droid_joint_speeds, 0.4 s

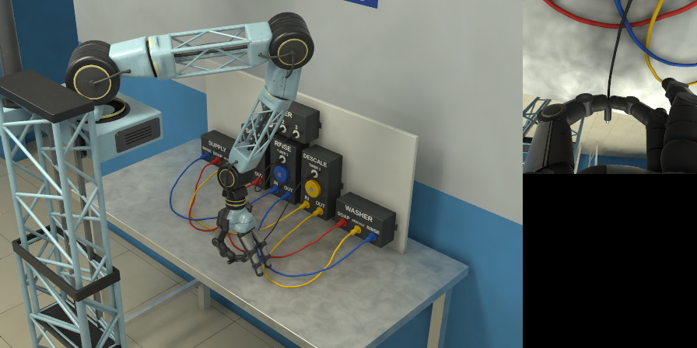R joints 38 78 13 124 49 -29 -7, 371 -174 49, -12 -10 -99, 29 -95 7, 0, tips 0 -14 158, 30 96 176, 0 8 160, -30 99 175. Torso joints 904. Camera -898 -1564 1382, 62 62 -48, 71 -71 0

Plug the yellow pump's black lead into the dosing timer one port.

[-0.24, -0.28, -0.07, 0.28, -0.25, -0.01, -0.36, 1.00, 0.000, 0.011, -0.007, 0.000, 0.000, 0.000, 0.000, -0.017, -0.015, 0.000, 0.003, -0.003, -0.003]
